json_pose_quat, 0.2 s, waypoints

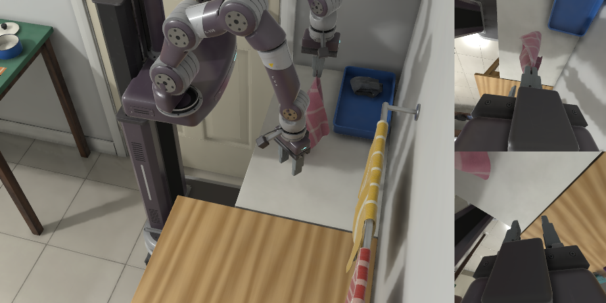R 387 -233 962, 1 0 -100, 76 -65 1, 46. L 414 -10 1116, 0 0 -100, 100 0 0, 2. Base. Camera 504 -1157 2070, -20 63 -75, 96 26 -4
{"right": {"position": [0.387, -0.233, 0.962], "rotation": [0.004, 0.908, 0.420, 0.004], "gripper": 0.046}, "left": {"position": [0.414, -0.010, 1.116], "rotation": [0.001, 0.709, 0.706, 0.002], "gripper": 0.002}, "base": [0.000, 0.000, 0.000]}

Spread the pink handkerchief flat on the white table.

{"left": {"rotation": [0.000, 0.708, 0.706, 0.002], "gripper": 0.000}}
